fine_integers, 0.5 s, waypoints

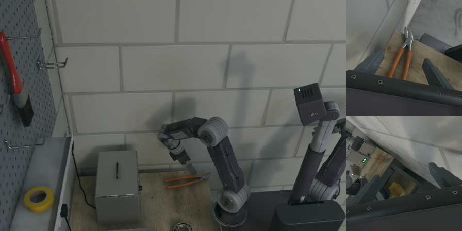R 353 -285 268, 30 80 -53, 73 -54 -41, 110. L 340 310 112, 13 -47 -87, -97 -24 -1, 88. Camera -800 579 1279, 79 -12 -60, -12 -99 4
35301,-28473,26754,-21016,-7837,-8204,11000,33978,30994,11197,21894,-17156,5747,8800

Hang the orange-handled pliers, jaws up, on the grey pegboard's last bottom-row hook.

35303,-28478,26748,-21020,-7842,-8205,11000,33426,32566,7169,20720,-18015,5548,8800
